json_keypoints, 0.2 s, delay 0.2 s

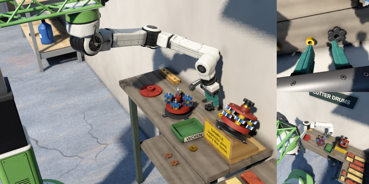R 857 -213 79, 24 0 -97, 0 100 0, 40. Base. Camera -23 -1310 990, 34 78 -52, 90 -44 -7
{"arm": {"points": [827.5, -213.3, 195.8, 856.6, -243.2, 79.4, 856.5, -183.0, 79.5]}, "base": [0.0, 0.0, 0.000]}

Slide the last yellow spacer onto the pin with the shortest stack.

{"arm": {"points": [848.0, -251.4, 158.5, 882.7, -280.8, 43.4, 882.5, -220.5, 43.7]}, "base": [0.1, 0.0, 0.000]}
